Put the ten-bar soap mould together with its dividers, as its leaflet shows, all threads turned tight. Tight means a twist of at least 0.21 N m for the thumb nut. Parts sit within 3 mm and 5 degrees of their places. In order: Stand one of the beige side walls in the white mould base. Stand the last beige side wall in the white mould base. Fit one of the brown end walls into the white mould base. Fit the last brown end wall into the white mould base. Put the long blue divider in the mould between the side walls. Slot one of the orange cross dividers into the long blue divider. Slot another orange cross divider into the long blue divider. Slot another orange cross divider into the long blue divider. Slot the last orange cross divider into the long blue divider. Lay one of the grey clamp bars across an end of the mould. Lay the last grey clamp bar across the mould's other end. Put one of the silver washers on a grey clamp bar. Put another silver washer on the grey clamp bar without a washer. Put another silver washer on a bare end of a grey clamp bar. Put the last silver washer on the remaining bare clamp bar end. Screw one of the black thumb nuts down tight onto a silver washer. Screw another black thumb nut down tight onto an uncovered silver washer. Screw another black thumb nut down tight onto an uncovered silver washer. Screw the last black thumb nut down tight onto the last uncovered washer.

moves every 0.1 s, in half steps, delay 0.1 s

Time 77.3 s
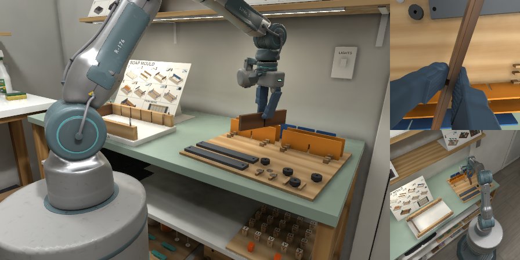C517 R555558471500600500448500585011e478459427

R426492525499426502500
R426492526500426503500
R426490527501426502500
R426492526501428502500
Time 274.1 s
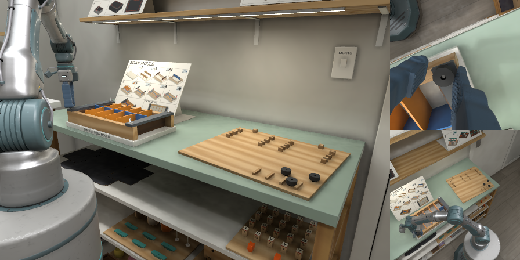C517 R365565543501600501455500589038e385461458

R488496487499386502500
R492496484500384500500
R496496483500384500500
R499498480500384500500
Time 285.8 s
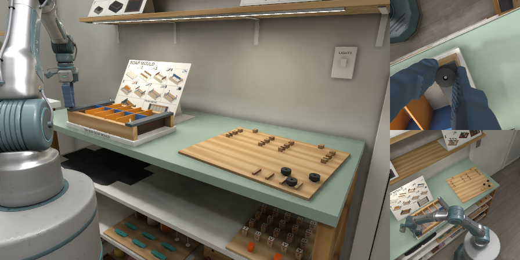C517 R366566543500600500486500599025e385461458

R514496497500616498500
R513496494500616500500
R512496491500614500500
R509496492500596500500
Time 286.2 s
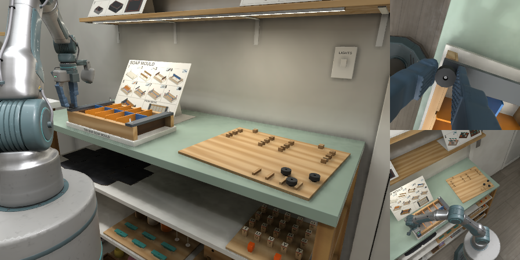C517 R369566542500600500562500578025e386461458

R507496493500572500500
R504496495500540500500
hold
R503496499501502498500
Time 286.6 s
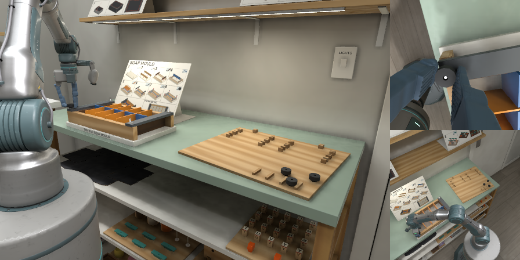C517 R370566541500600500590500544025e387460457

hold
hold
R503496499500500500513
hold
hold
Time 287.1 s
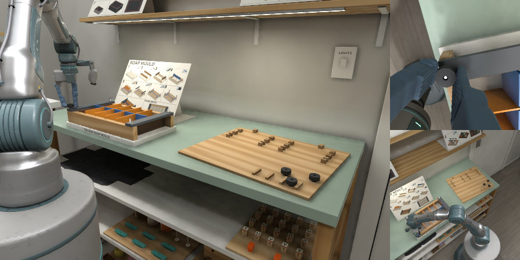C517 R370565542500600500590500543034e387460457

hold
R500498496500494500500
R502498501500474500500
R502498505500448500500
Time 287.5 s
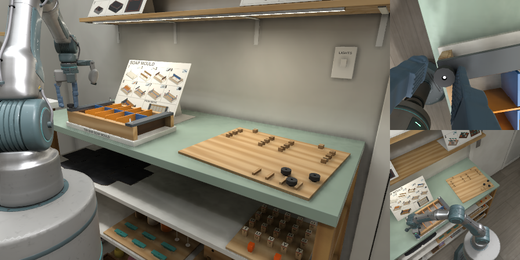C517 R370566541500600500589500546038e387460457

R498498508500418500500
R490496507500396500500
R486496506500386500500
R485496503500384500500
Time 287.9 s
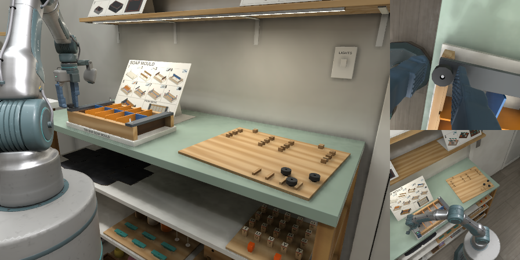C517 R369566543500600500546500589038e386461459

R487498499501384502500
R485496497502384502500
R486498492502384500500
R486496488500384500500
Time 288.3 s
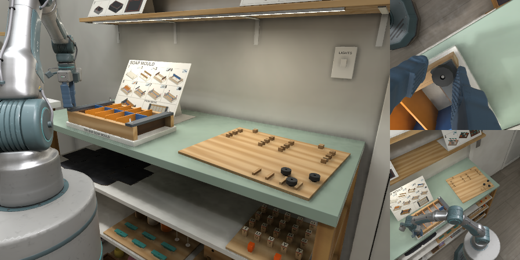C517 R365566544500600501466499594038e385461459

R489498486500384500500
R492496484500384500500
R496496483500384500500
R497496483500384500500
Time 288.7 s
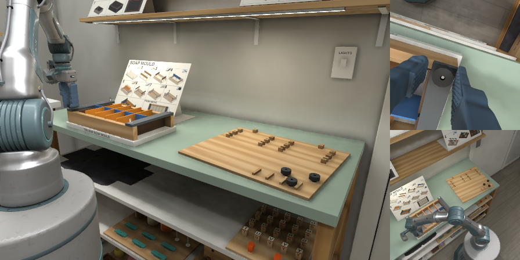C517 R363565541500600501408500539038e384460457

R500498481498384501500
R504498482498384500500
R508496483500384500500
R511496485500384500500
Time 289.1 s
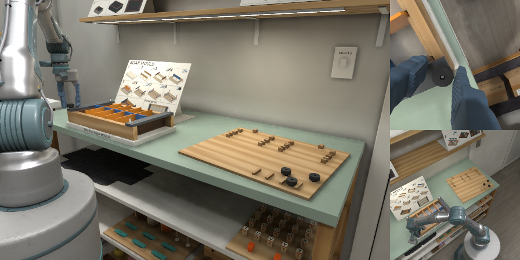C517 R363566538499600501409500459038e385459455

R513498485500384500500
R515498489500384500500
R517498492500384500500
R517496494499384498500
